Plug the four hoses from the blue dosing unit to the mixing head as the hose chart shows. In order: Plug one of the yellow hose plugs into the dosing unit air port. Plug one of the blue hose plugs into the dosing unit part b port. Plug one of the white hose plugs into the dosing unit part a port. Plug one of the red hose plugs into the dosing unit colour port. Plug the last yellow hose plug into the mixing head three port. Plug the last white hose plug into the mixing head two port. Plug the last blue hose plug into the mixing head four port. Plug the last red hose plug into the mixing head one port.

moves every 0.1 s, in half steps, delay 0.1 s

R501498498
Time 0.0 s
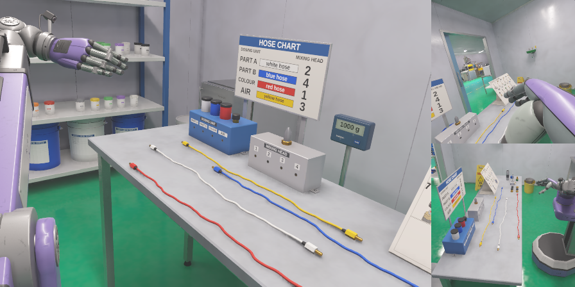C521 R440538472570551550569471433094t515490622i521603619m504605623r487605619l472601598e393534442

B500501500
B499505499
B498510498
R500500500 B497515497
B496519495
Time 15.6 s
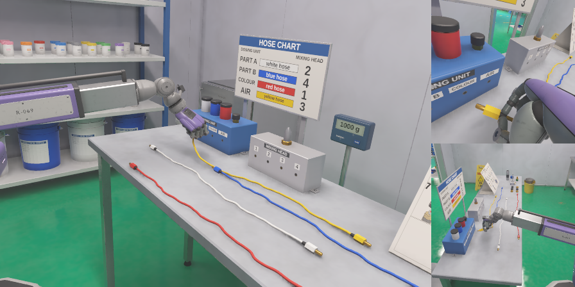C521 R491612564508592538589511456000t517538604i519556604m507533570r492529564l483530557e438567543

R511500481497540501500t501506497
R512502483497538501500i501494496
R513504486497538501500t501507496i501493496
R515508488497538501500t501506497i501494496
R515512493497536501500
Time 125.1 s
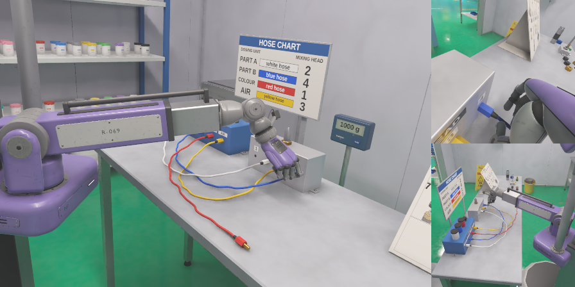C521 R561614491518594530567511427008t517529604i518567605m506536586r491531576l481533568e507569489

R451480462t499490502i499510500
R461486469t499491502i499509501l500500501
R478494482l500500501
Rt499497501i499503501
R500498498t499499500
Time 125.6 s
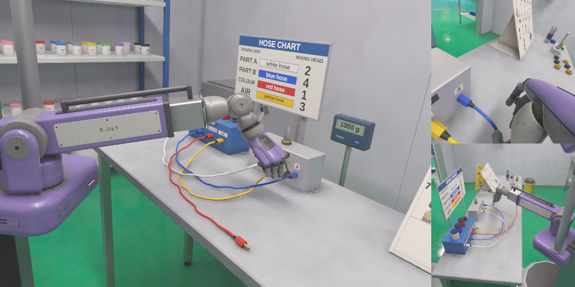C521 R552610484518594530567511427027t516516607i516579606m506536587r491532578l482533570e497565483

hold
hold
R495498492500508500500t501504499i501497499
R489498487500514498500t501507497i501493498
R484498479500522498500t501509497i501490499
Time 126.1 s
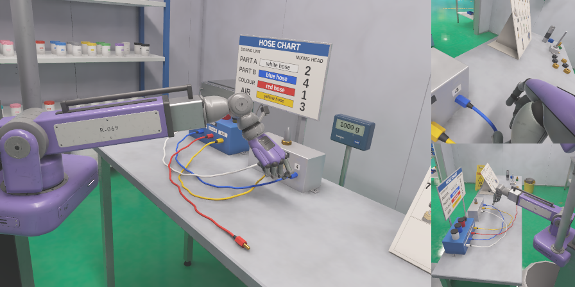C521 R552610483519594529565511424025t516517607i516579606m506536587r491532578l482532570e497565483

R480498473502528500500t501510498i501490500
R480496470502532500500t501504499i501495500
R477496468500536498500t501502500i501495500
R475496466500538498500
R475498466500538498500t500501500
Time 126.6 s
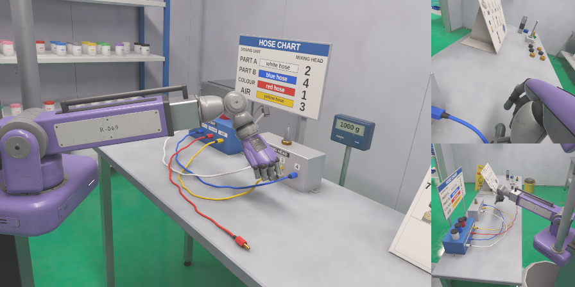C521 R547610476528593524542511410011t518527604i518568605m506536587r491532578l482532570e494565483

R475498464500538500500t500503500
R475498464500538500500t500502499i501496498m500500499r500499499l501500500
R475496466500538500500t500500499i500500499m500501500r500499500
R475498466500538498500t500500499i500499499
R477498466500538498500t500501501i499502501l500500501
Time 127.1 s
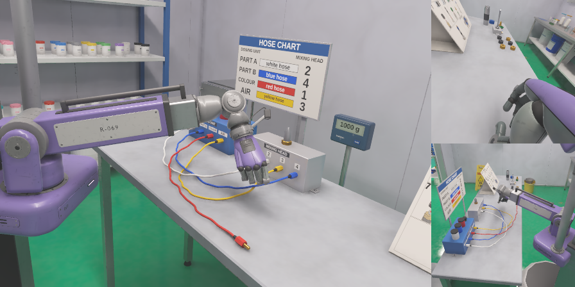C521 R541609467535593514509511401007t518529603i519564604m506536587r492531578l482532570e493565483

R477498464500540500500t500501501
R477498466500538500500r500500499
R475498466498538500500m500499500
R475498466498538500500
R477498464500538500500
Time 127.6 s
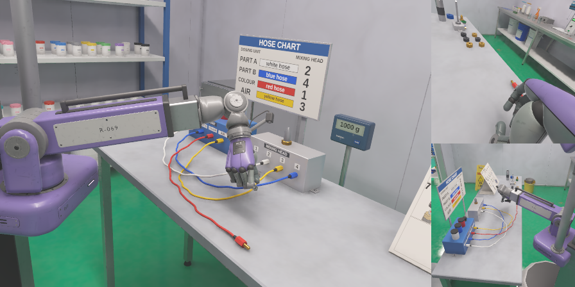C521 R535609457539592500475511404007t518530604i518566605m507537587r492531578l482532571e494565481

R477498464500538498500
R475500464498538498500
R475504462498538500500
R473508458500538500500
R470512456500538500500
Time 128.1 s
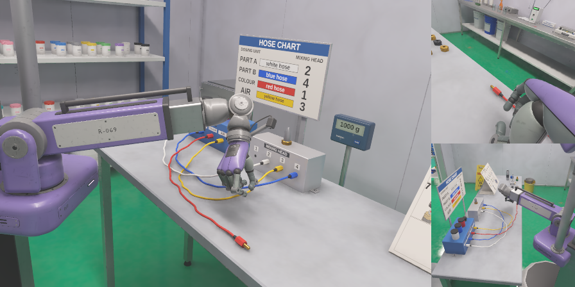C521 R529610448538592486444511418007t518530604i518566605m507536587r492531578l482532571e497566477

R468520452498538500500
R468528448498536500500
R468536448500530500500
R473536458500522500500
R477530468500514500500
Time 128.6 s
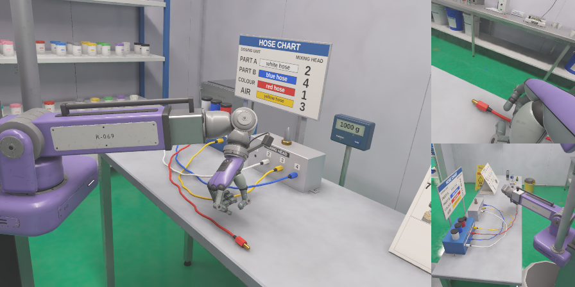C521 R520617435533591475422511438007t518530604i518566605m507536587r492531578l482532571e499571467

R487518483
hold
hold
hold
R505508488
R512518479500502500500
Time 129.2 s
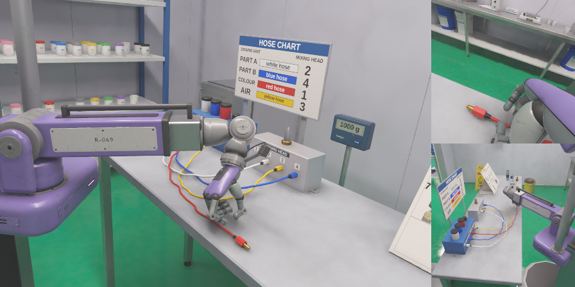C521 R518620432531591474420511441007t518530604i518566605m507536587r492531578l482532571e498575464

R514524477
R513526481
R507522485498500500500
R503516492
R502514496500500500500
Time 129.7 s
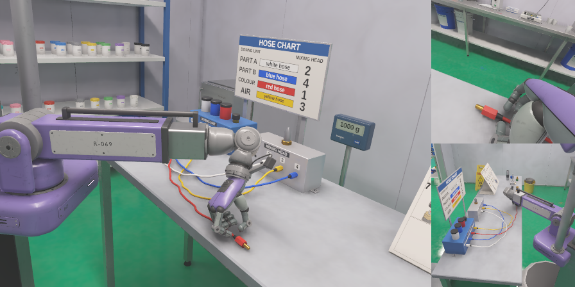C521 R521626427531591473419510442007t518530604i518566605m507536587r492531578l482532571e501580460

R500514496
R500508498
hold
R500502500t500502500i500499501
Rt500505500i500496500
hold
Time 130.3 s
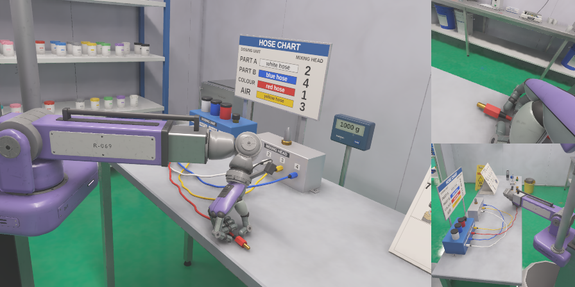C521 R522628426531591473419510442006t518530604i518565604m507536587r492531578l482532571e502582460

Rt500504500i501496500
Ri501496500
Rt500502500i501496500
Rt500502499i500496499
Rt500503500i500495499
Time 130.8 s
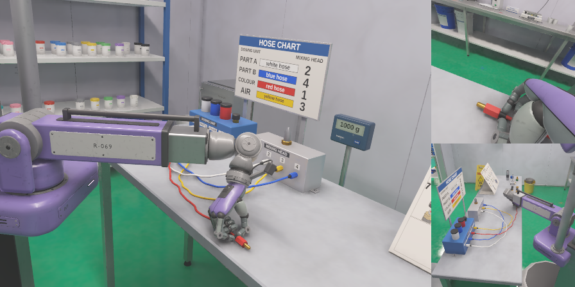C521 R522629427531591473419510442000t518535604i519558604m507536587r492531578l482532571e502582460

Rt500504500i500499500
Rt500501499i500498499m500500499l501500500
Rt501504497i501495497m500499497r500499497l501500497
Rt501506495i502492495m500498496r500499496l502499496
Rt501507496m500498496r500499496
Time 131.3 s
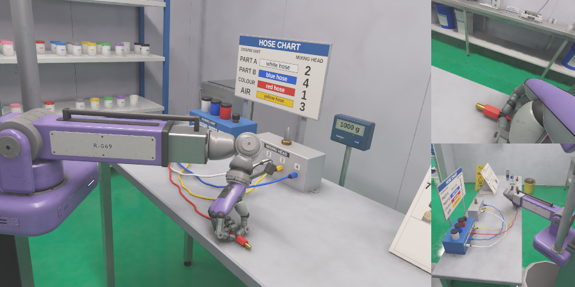C521 R522629427531591473419510442000t517537604i519556604m507536586r492531578l482532570e502582460

Rm500498496r500499496l502499496
Rm500498496r500499496l501499496
Rm500499496r500499496
Rm500499496r500499496l501499496
Rm500499496r500499496l501500496
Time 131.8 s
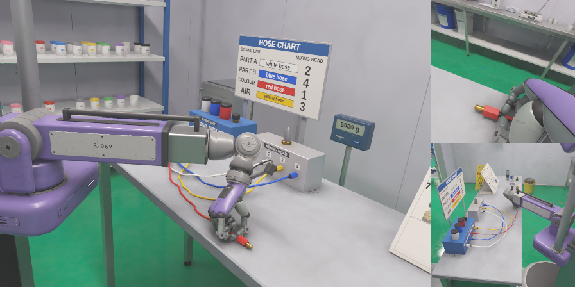C521 R522629427531591473419510442000t518538604i521555603m507533580r492529572l483530563e502582460

R498494500m500499496r500499496
R498486500500498500500m500499496r500499496
R500476502500496500500m500500496r500499496l500500498
R500468504500494500500
R499456508500490500500
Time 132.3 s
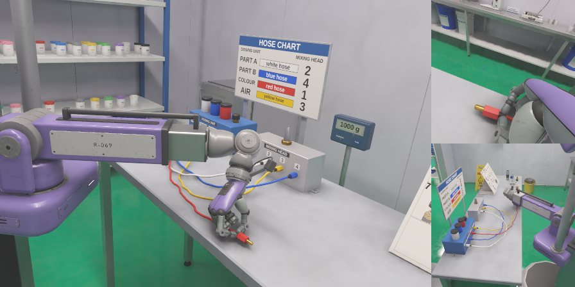C521 R522626427531591473420510441000t518538604i521555603m507532574r492528568l484530559e501580460

R497440514500486500500i500493496m500501498r500501498l500501499
R498432528500478502500
R500438548500470502500
R499456568502464500500m500500499r500501498
R500478582502462500500
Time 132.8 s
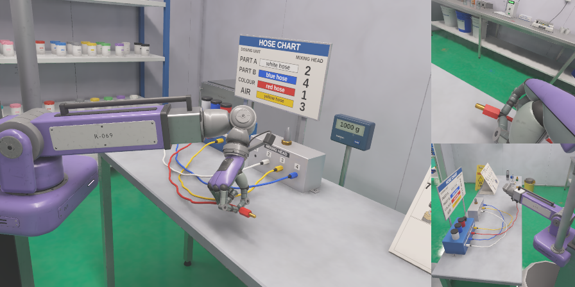C521 R522612434534592479430510429000t518538604i519555603m507533571r492528565l483531556e497568466

R501494588502462502500
R501500590502462502500
R499500592502462502500
R499500592502462502500
R501502592502462502500
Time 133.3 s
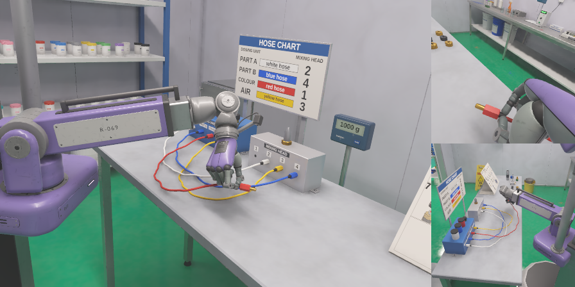C521 R523610457538592492458510410000t518538604i519555603m507532570r492529564l483531556e488566483

R501502592502460500500
R501502590502460500500
R501500590502462502500
R501500590502462502500
R501500590502460502500
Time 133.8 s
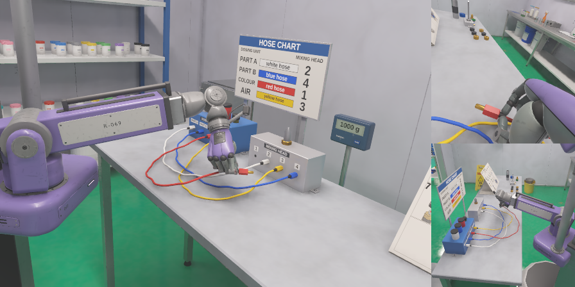C521 R523610482537593506491509401000t518538604i519555603m507532570r492529564l483531556e481567498

R501502590502460502500
R503502590502462502500
R505504588500462502500
R509508586500462502500
R514516577502464502500
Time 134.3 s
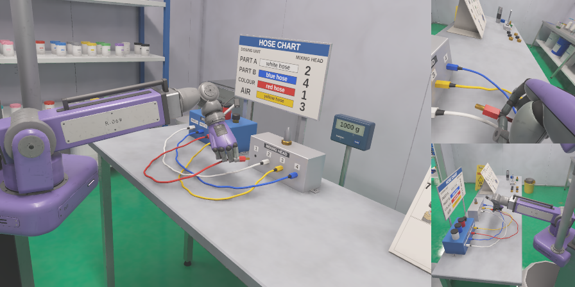C521 R524611507530594517526509404000t518538604i519555603m507532570r492529564l483531556e476567512

R523524562502468500500
R526526544502476500500
R524524528502482500500
R517518515502488500500
R508508505
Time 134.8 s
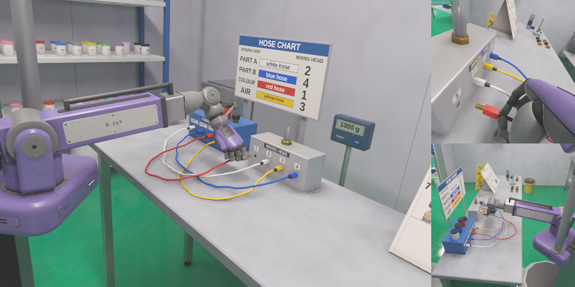C521 R529617522524594524549510413000t518538604i519555603m507532570r492529564l483531556e479571519

hold
hold
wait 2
R502498502
R506498506502496498500
R509498507502494496500
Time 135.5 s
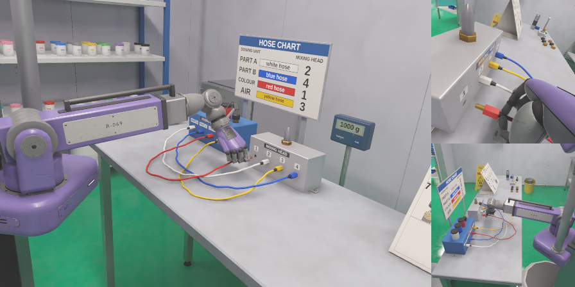C521 R530618523524594525551510415000t518538604i519555603m507532570r492529564l483531556e480572519

R509496507504496496500
R508496505
R508498505
R508498505
R506498506
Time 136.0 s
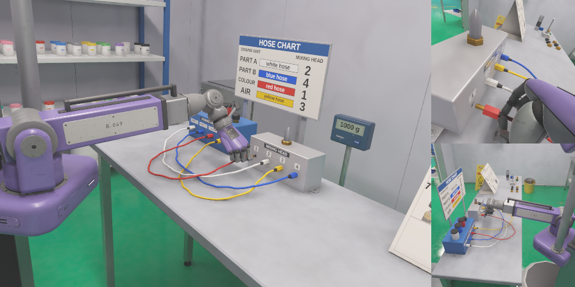C521 R533618526525593528554511416000t518538604i519555603m507532570r492529564l483531556e481572520

R506498504
R506498504
R506498504
R506498504
hold
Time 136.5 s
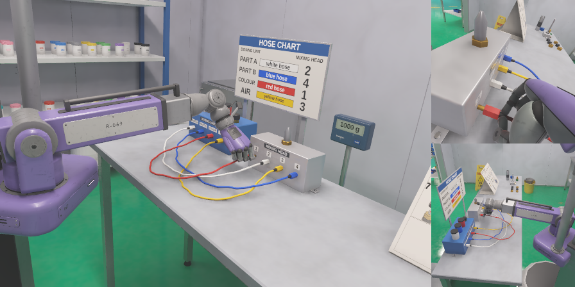C521 R535618527525593528553511416000t517538604i519555603m507532570r492529564l483531556e483572521

R502500502
hold
hold
hold
R506498504
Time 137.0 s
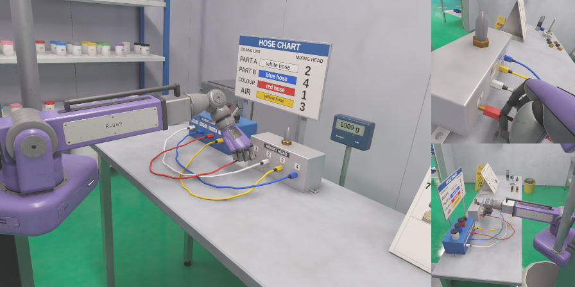C521 R535618527525593528553511416000t517538604i519555603m507532570r492529564l483531556e483572522

R511498507
R515500511
R513500511
R515498511
R517500513
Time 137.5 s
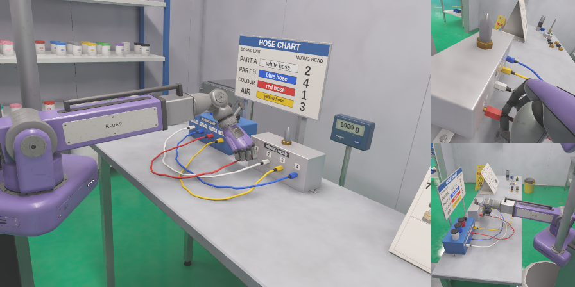C521 R537618529525593528553511416000t515538603i519556604m507532570r492529564l483531556e485572523

R519500515
R519500517
R515500515
R513500513
hold
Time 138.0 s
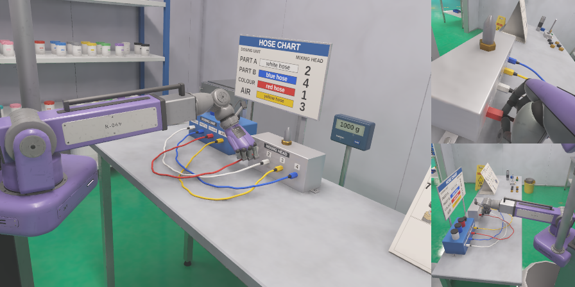C521 R538618530526593528553511416000t513539603i519556604m507532570r492529564l483531556e487572524

R511500511
R502500504
R494500496
R492500495
R491500493
Rt502504498i501495497r499500498
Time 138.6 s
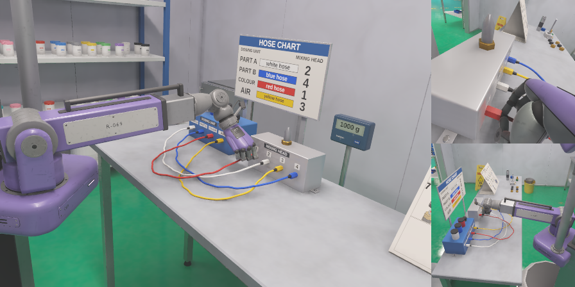C521 R537618529525593528553511416000t516538604i519556603m507532570r492529564l483531556e485572523

R494498494m500500501r499500499l501500502
Ri501495497
Rt501506497i501494497
Rt501506496i501494496l500500501
Rt501505497i501495497m500500501r500500499l500500502
Rt500500498i500501499m500500505r500500503l501499504
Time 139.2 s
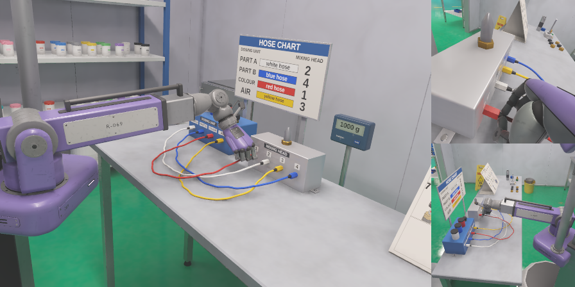C521 R537618529525593528554511416000t518538604i519555603m507532571r492529565l483531557e485572523

Rt500494500i499508501m500502509r500502510l500500509
Rt499492500i498511502m500502510r500501508l500502512
Rt499492501i498510502l499502510
Rt500496500i499505501r499501503
Rm500501503r499501503
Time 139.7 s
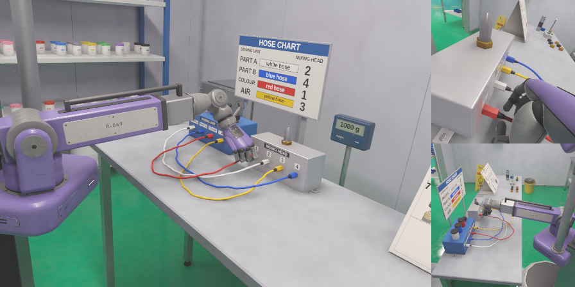C521 R536618529525593528554511416006t517529604i518566605m507534581r492530574l482532568e485572523

Rm500501503
R498488498t500501500r500501502
R496470494m499501503
R489448489m499501503
R481430483
R470418476m500501501
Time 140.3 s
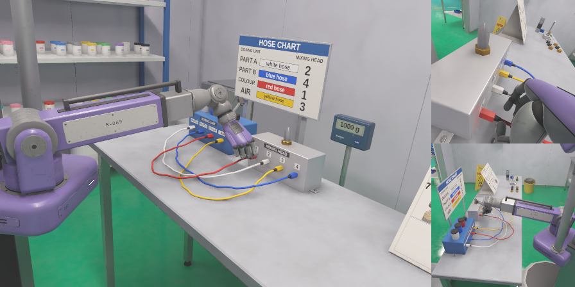C521 R535613528525593528554511416007t517530604i518566605m506535586r491532578l481532570e484568522

R457414465
R449414458
R444414456
R447420460
R453430464
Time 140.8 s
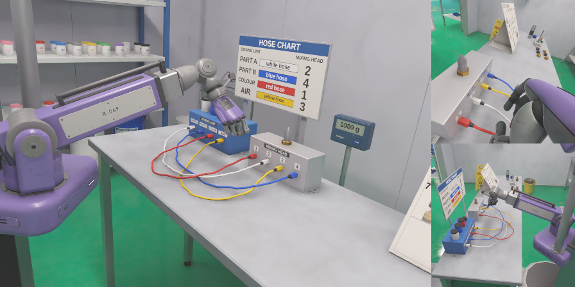C521 R525591519525593528554511416007t517530604i518566605m506536586r491532578l482532570e474550514

R464444471
R472456476
R483472485
hold
R498496498
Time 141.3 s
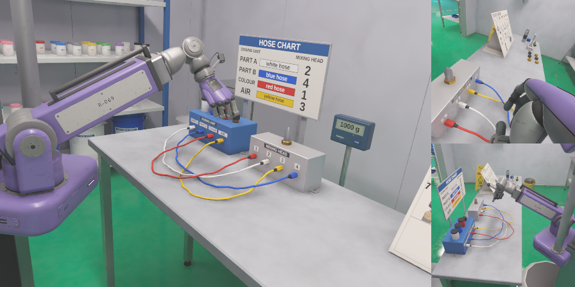C521 R516577513525593528554511416007t517530604i518566605m506536586r491532578l482532570e466540509

hold
hold
hold
hold
hold
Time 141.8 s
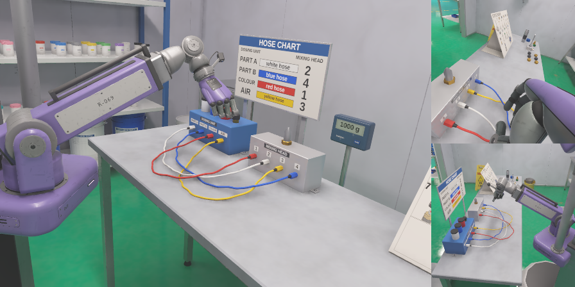C521 R516577513525593528554511416007t517530604i518566605m506536586r491532578l482532570e466540509

hold
hold
hold
hold
hold
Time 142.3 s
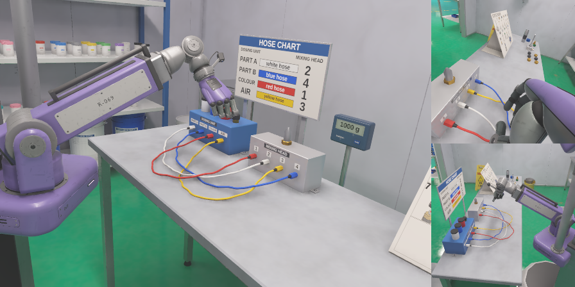C521 R516577513525593528554511416007t517530604i518566605m506536586r491532578l482532570e466540509

done
